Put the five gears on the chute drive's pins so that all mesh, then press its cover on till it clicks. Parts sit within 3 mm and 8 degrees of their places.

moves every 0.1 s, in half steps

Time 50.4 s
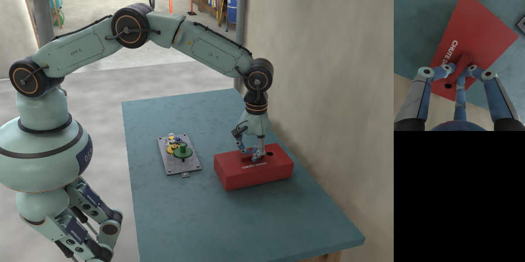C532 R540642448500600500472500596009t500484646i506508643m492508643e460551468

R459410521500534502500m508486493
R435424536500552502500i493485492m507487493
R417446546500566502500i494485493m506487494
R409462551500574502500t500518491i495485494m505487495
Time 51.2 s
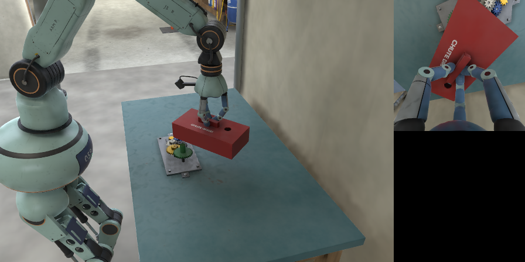C532 R507623466499600500562501579009t500483647i506507644m491507644e433516479

R404500552500578502500i502488497m498490498
R407506550498576502500t500516492
R422514544498564504500i501489497
R441526533499548504500
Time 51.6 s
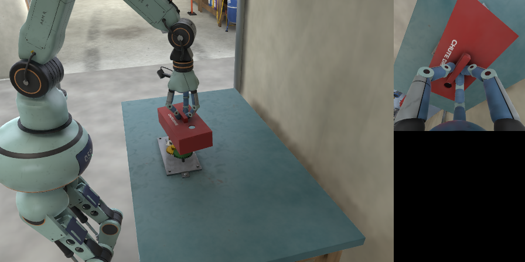C532 R487624477498600499594503535010t500482647i507507644m491506644e420508483

R467542518500528502500
R489562507
R498564502t500517491i501488497
R500548500
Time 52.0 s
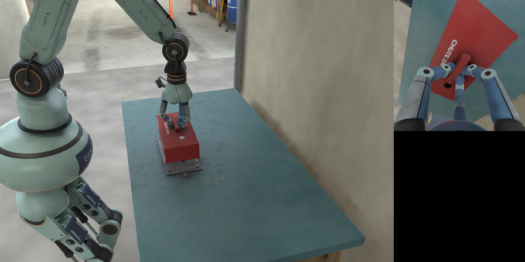C532 R483636479496600499597504523010t500482647i507507644m491507644e425510484

R500526500
R500510500
Rt500518491i500488497m500489497
hold
